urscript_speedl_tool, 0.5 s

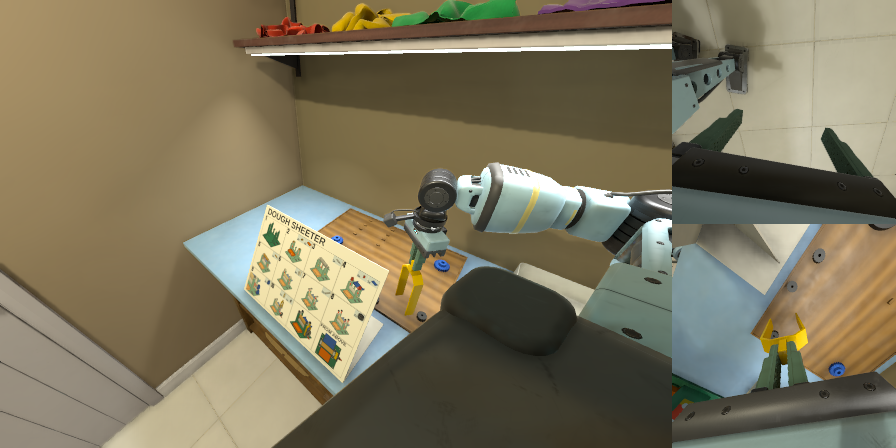R 204 420 403, -1 100 0, -17 0 98, 10. L -256 1026 -286, 1 100 0, -83 0 -55, 110. Base. Camera 1443, 0 59 81, 100 0 0

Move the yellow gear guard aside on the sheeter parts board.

speedl(in_tool([-0.066, 0.190, -0.029, 0.01, -0.01, -0.02]), a=5) # right
rq_move(254) # right
speedl(in_tool([0.000, 0.000, 0.000, 0.00, 0.00, 0.00]), a=5) # left
rq_move(0) # left
set_base([0.000, 0.000, 0.000])
